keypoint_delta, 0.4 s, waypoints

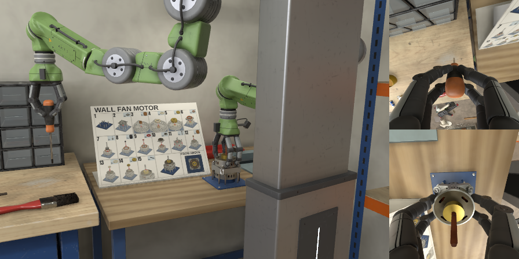R 119 337 1205, 0 100 0, 40 0 -92, 63, tips 19 -40 146, 18 39 146, -18 41 146, -18 -42 146. L -452 154 1070, 0 100 0, 98 0 18, 7, tips 18 13 146, 18 -11 146, -18 -10 146, -18 12 146. Base. Camera 423, 0 19 98, 100 -1 0

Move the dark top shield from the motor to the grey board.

R505382511507500487495500514t499528492i500458486m500457486r500543487 L500500500493500499507500502t499491496i501517492m501517492r501479490 B500500500
